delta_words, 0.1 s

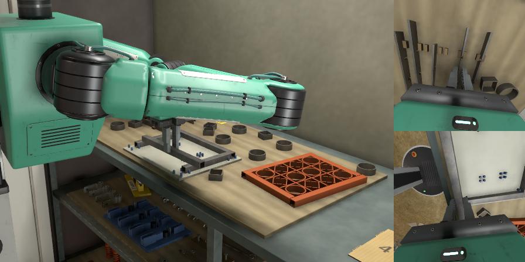R -69 469 1212, -1 100 -1, 77 1 64, 19. L -143 530 1665, 0 100 1, -77 0 -63, 10. Base. Camera 1422, 0 33 94, 100 -1 0

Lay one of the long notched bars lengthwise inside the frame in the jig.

R left 29 down 6 away 43 tipaway 0 close 19 L right 0 close 10 B500500500
